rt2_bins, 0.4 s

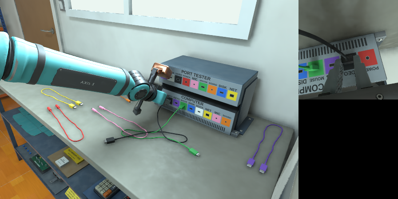R 725 -54 63, 81 0 -59, 0 100 -1, 20. Base. Camera 99 -491 465, 68 57 -46, 65 -76 1

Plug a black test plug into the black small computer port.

0 131 128 128 129 128 128 255 128 128 128
